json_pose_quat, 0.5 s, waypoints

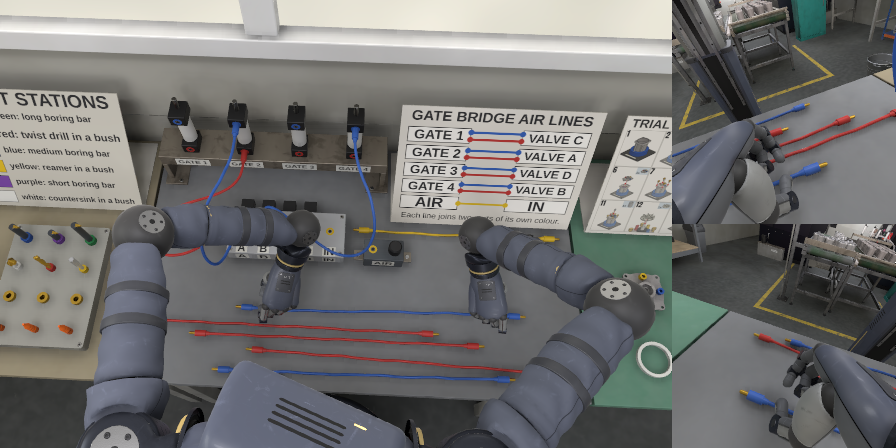R 391 -392 41, -1 -40 -91, -100 3 0, 6, tips 18 31 107, 18 62 108, 6 43 74, -10 40 66, -21 39 60. L 386 133 42, -1 40 -91, 100 2 0, 7, tips 17 -31 106, 18 -63 108, 6 -43 74, -10 -41 66, -22 -39 60. Base. Camera 82 -48 1191, 40 2 -92, 5 -100 0
{"right": {"position": [0.391, -0.392, 0.041], "rotation": [0.149, 0.683, -0.701, 0.143], "gripper": 0.006, "thumb": [0.018, 0.031, 0.107], "index": [0.018, 0.062, 0.108], "middle": [0.006, 0.043, 0.074], "ring": [-0.010, 0.040, 0.066], "little": [-0.021, 0.039, 0.060]}, "left": {"position": [0.386, 0.133, 0.042], "rotation": [0.149, -0.686, -0.697, -0.143], "gripper": 0.007, "thumb": [0.017, -0.031, 0.106], "index": [0.018, -0.063, 0.108], "middle": [0.006, -0.043, 0.074], "ring": [-0.010, -0.041, 0.066], "little": [-0.022, -0.039, 0.060]}, "base": [0.000, 0.000, 0.000]}

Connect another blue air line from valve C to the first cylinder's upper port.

{"right": {"position": [0.393, -0.422, 0.014], "rotation": [0.145, 0.685, -0.699, 0.147], "gripper": 0.010, "thumb": [0.018, 0.029, 0.107], "index": [0.018, 0.065, 0.108], "little": [-0.021, 0.039, 0.059]}, "left": {"position": [0.381, 0.164, 0.013], "rotation": [0.145, -0.698, -0.686, -0.147], "gripper": 0.010, "thumb": [0.017, -0.029, 0.106], "index": [0.018, -0.065, 0.108], "little": [-0.021, -0.039, 0.059]}}
